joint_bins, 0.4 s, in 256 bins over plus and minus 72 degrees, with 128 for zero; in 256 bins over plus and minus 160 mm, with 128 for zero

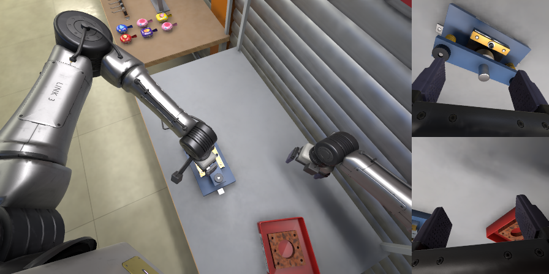R joints 76 34 -100 90 78 -73 59, 541 -166 169, 0 0 -100, 0 -100 0, 94. L joints 90 37 -122 129 69 -66 -100, 351 146 199, 0 0 -100, 28 96 0, 94. Torso joints 452. Base. Head 33 66. Camera 210 32 798, 34 22 -91, 54 -84 0

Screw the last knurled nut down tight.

done
